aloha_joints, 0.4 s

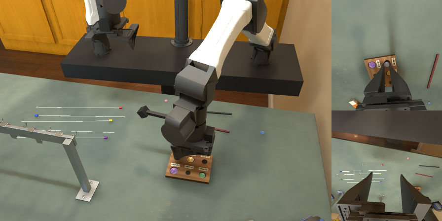R joints 35 0 98 79 91 34, 252 -140 1004, 6 2 -100, -2 100 2, 75. L joints 23 53 61 65 90 107, 497 69 828, 0 0 -100, -99 11 0, 13. Camera 980 160 1436, -72 -17 -67, -19 98 -5
[0.401, 0.929, 1.067, 1.143, 1.568, 1.865, 0.17, 0.604, -0.002, 1.708, 1.374, 1.584, 0.586, 1.00]

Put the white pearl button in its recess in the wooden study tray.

[0.403, 0.929, 1.086, 1.128, 1.570, 1.857, 0.14, 0.604, -0.002, 1.708, 1.374, 1.584, 0.586, 1.00]
